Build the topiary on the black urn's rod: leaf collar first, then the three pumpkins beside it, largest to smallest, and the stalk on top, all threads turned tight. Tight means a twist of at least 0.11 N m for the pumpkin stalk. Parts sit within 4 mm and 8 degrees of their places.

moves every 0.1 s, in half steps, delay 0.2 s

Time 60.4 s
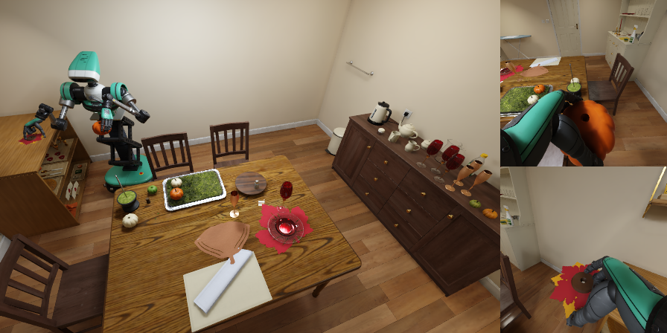C543 R133753577518583448420481443060t515495624i516596626m506545563r490543556l478542551e108781663 L235745611457585469441500581096t515519620i521392623m504392625r487395622l473400605e278768691

B516486516
B514488514
B511491511
B508494508
B504496504
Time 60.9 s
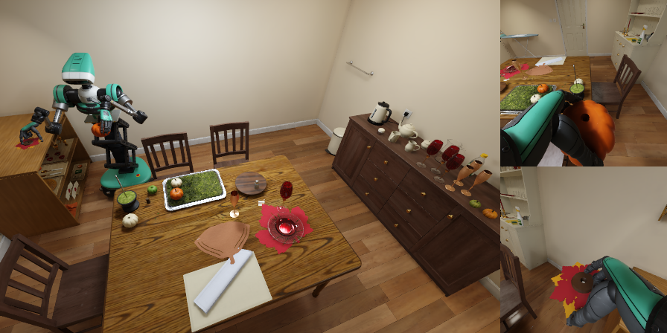C543 R136753567521583449424481438060t515495624i516596626m506545563r490543556l478542551e106781650 L236745606459585467437500578096t515519620i521392623m504392625r487395622l473400605e274768688

hold
hold
hold
hold
hold
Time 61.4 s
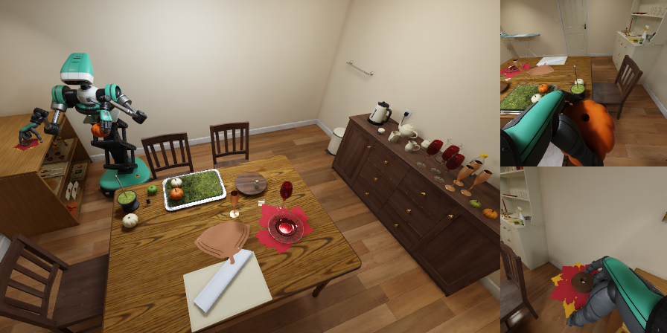C543 R136753567521583449424481438060t515495624i516596626m506545563r490543556l478542551e106781648 L236745606459585466437500577096t515519620i521392623m504392625r487395622l473400605e274768688

hold
B501500501
B503499503
B506497505
B510495508
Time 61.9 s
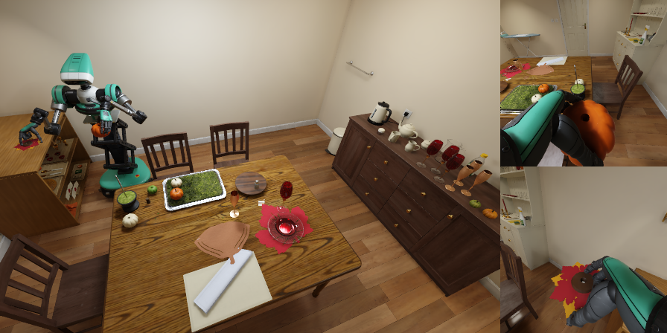C543 R137753566521583449424481438060t515495624i516596626m506545563r490543556l478542551e106781648 L237745606459585466436500577096t515519620i521392623m504392625r487395622l473400605e274768687

B513494511
B516493514
B518491516
B521490518
Lt499490502m501507501 B524489521
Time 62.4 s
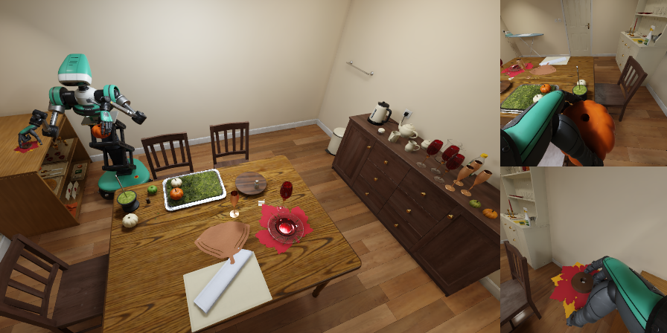C543 R141753557523583450427481435060t515495624i516596626m506545563r490543556l478542551e107781638 L240745601460585465433500574096t515519620i521392623m504392625r487395622l473400605e273768685

B527488523
B530487525
B532486527
B534485530
B536485531
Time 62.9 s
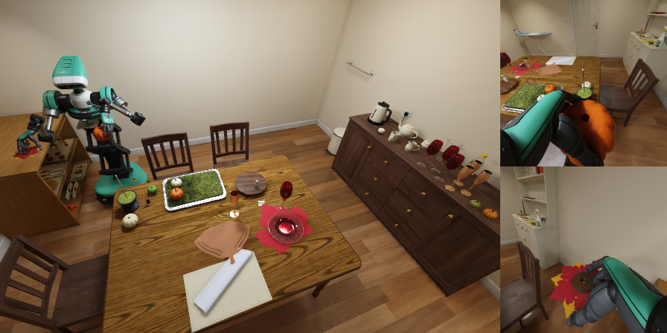C543 R152753541527583452433481429060t515495624i516596626m506545563r490543556l478542551e111781618 L246745593464585461427500568096t515519620i521392623m504392625r487395622l473400605e273768679

B538484532
B539483534
Lt497490502 B541482536
B542482536
B543481537
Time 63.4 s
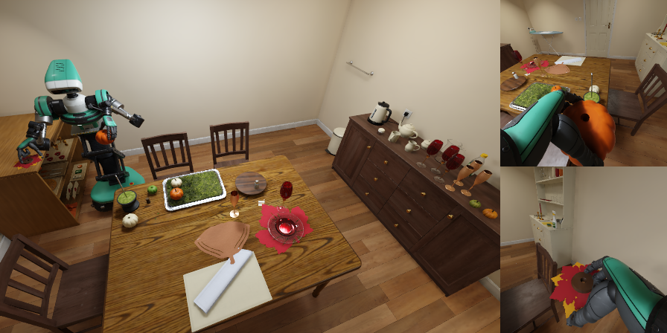C543 R170753519533583455442481421060t515495624i516596626m506545563r490543556l478542551e120781591 L257745583469585457419500559096t515519620i521392623m504392625r487395622l473400605e273768671

B544481538
B545481539
B546481539
B546480539
Rt499509502 B545480539
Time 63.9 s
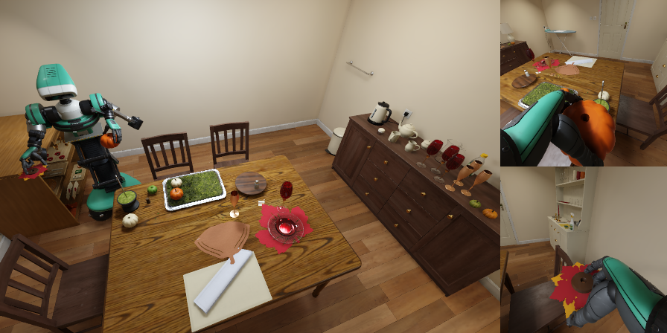C543 R193753497539583460453481414060t515495624i516596626m506545563r490543556l478542551e134781562 L270745572475585453412500547096t515519619i521392623m504392625r487395622l473400605e274768662

B545480538
B545481538
B544481538
B543482537
B542482536
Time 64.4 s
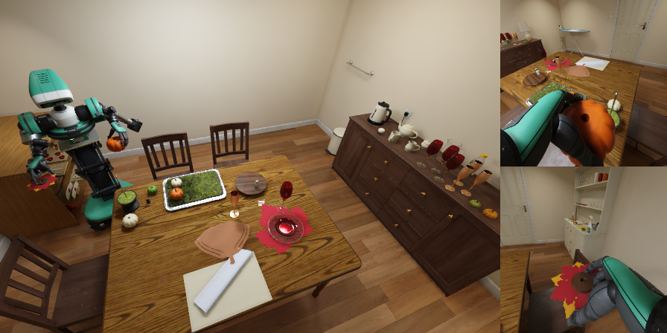C543 R219753478544583466466481408061t514495625i516597626m506545563r490543556l478542551e152781534 L285745564482585450406500534096t515519619i521392623m504392625r487395622l473400605e276768653

B541482535
B539483534
B537484532
B535485530
B534485529
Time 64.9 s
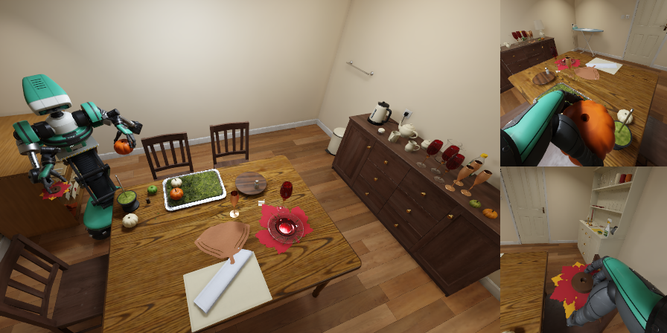C543 R245753465548583472478481404061t514495625i516597626m506545563r490543556l478542551e171781512 L300745558488585448402500522096t515519619i521392623m504392625r487395622l473400605e279768646

B532486527
B529487525
B526488522
B523489520
B521491518
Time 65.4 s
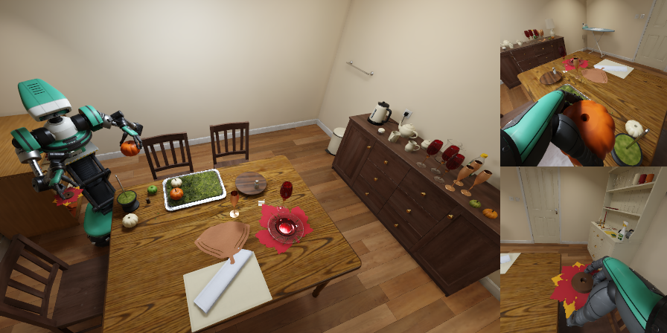C543 R266753457550583477487481403061t514495625i516597626m506545563r490543556l478542551e187781496 L312745554493585447401500513096t515519619i521392623m504392625r487395622l473400605e283768640

B518492516
B515493513
B512494510
Rt501509501 B509496508
B506498505
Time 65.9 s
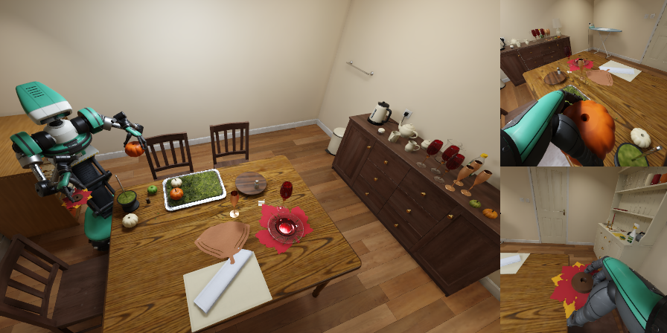C543 R278753453551583480493481402061t514495625i516597626m506545563r490543556l478542551e197781488 L318745553496585447400500507096t515519619i521392623m504392625r487395622l473400605e285768637

hold
hold
Lt497491502m500507501
hold
hold
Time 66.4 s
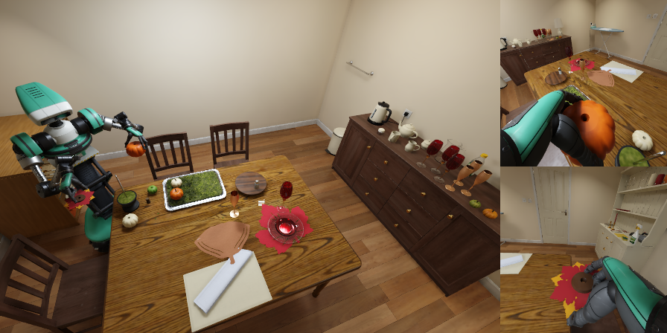C543 R280753453552583480493481402060t515495624i516597626m506545563r490543556l478542551e199781487 L319745553496585447400500506096t515519619i521392623m504392625r487395622l473400605e285768636

hold
hold
hold
hold
R504502511500494500500
R510504522500486500500
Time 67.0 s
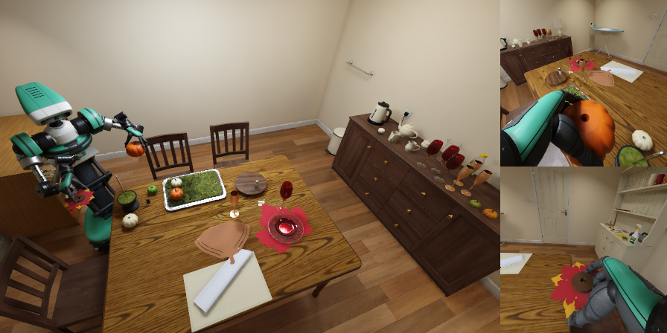C543 R280753453552583480493481402060t515495624i516597626m506545563r490543556l478542551e199781487 L319745553496585447400500506096t515519619i521392623m504392625r487395622l473400605e285768636

R516508534500478500500
R520510543500472498500
R524510552500468498500e489512504
R526512556500466500500e488508498
R526512556500464500500e487506493
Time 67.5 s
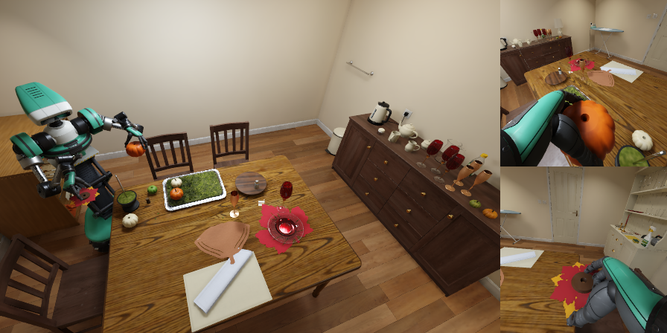C543 R284755461555583490510481402060t515495624i516597626m506545563r490543556l478542551e198784489 L319745553496585447400500506096t515519619i521392623m504392625r487395622l473400605e285768637

R527514556502462498500e489506496
R528512555500462498500
R526512554500464498500
R525512550500468500500
R522508543502472500500
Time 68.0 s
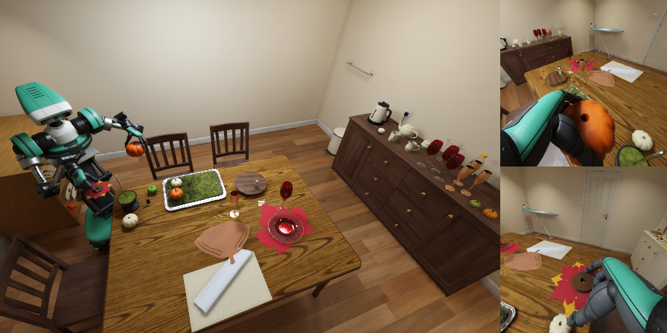C543 R291758477555583508541481411060t515495624i516597626m506545563r490543556l478542551e195786489 L319745553496585447400500506096t515519619i521392623m504392625r487395622l473400605e285768637

R518506534502478500500
R511504525500484498500
R505502513
hold
R498500500
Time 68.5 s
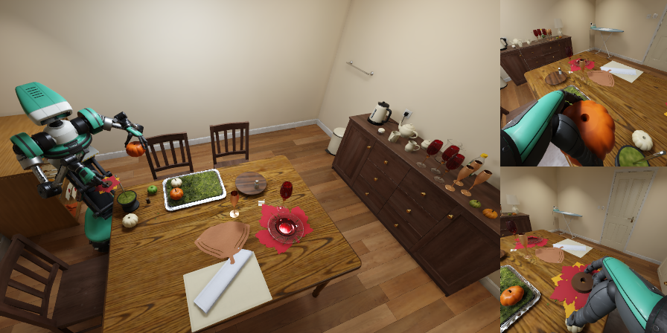C543 R296761486553583520559481421060t515495624i516597626m506545563r490543556l478542551e196787490 L319745553496585447400500506096t515519619i521392623m504392625r487395622l473400605e285768637

hold
R498500502
R497500516
R493500533500498500500e498496491
R492500551e497492485
R489500563500500502500e503496496
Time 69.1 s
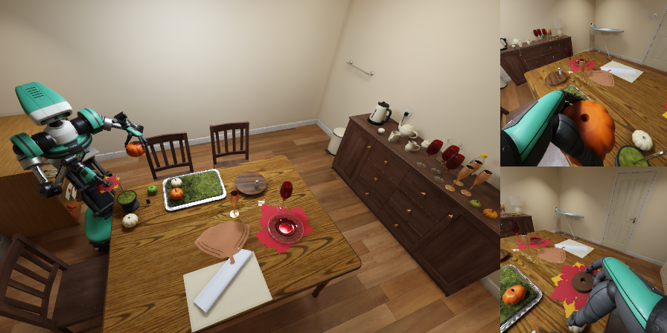C543 R295761489553582520559481421060t515495624i516597626m506545563r490543556l478542551e196787490 L319745553496585447400500506096t515519619i521392623m504392625r487395622l473400605e285768636

R487500575e509498508
R486500581e510492502
R487504577502498502500e510492502
R487506563e508492500
R492512541e501494494
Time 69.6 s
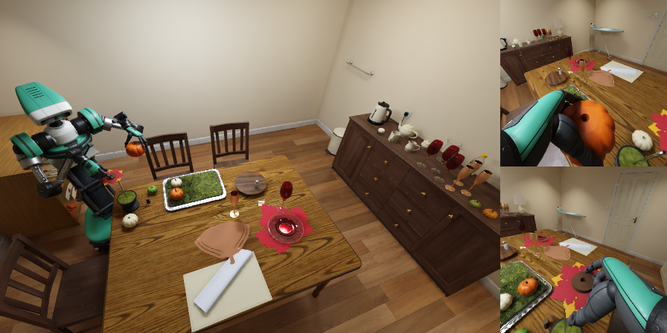C543 R292761507552583520559481422060t515495624i516597626m506545563r490543556l478542551e197785490 L319745553496585447400500506096t515519619i521392623m504392625r487395622l473400605e285768636

R496518522e494496489
R498512508e493498493
Re496500497
hold
hold
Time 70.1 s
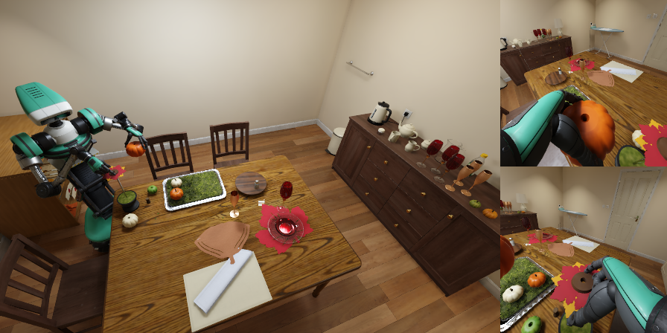C543 R291764514552583521560482422060t515495624i516597626m506545563r490543556l478542551e197784489 L319745553496585447400500506096t515519619i521392623m504392625r487395622l473400605e285768637

R502506502498500500500
R502512502496502501500
R502516500
R500514500
R498514500
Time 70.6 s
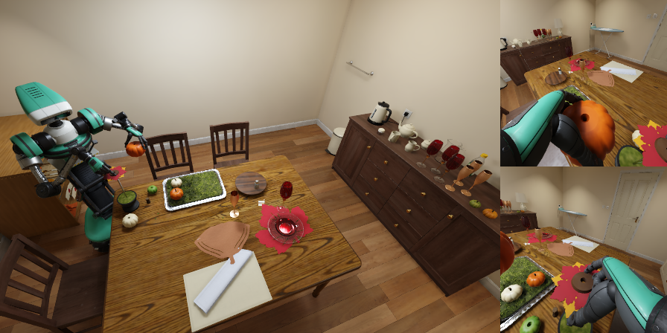C543 R291767515551584519559481422060t515495624i516597626m506545563r490543556l478542551e196785489 L319745553496585447400500506096t515519619i521392623m504392625r487395622l473400605e285768637

R498516500
R500520500
R500524500
R500530500
R498540500
